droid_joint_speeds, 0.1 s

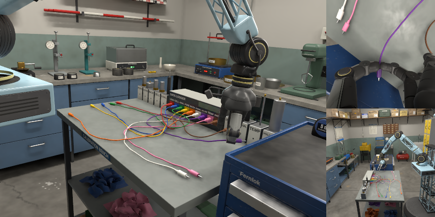R joints 38 44 4 100 -4 40 -61, 602 -384 924, -5 4 -100, 88 48 -3, 0, tips 0 -14 158, 30 116 164, 0 8 160, -30 117 164. Torso joints 576. Base. Camera -106 -686 1242, 74 61 -29, 65 -76 6

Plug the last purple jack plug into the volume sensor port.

[-0.05, 0.11, 0.12, -0.22, -0.42, 0.24, -0.67, 1.00, 0.000, 0.000, 0.000, 0.000, 0.008, -0.010, 0.000, 0.000, 0.000, 0.000, 0.020, -0.015, 0.000, 0.000, 0.000, 0.00]
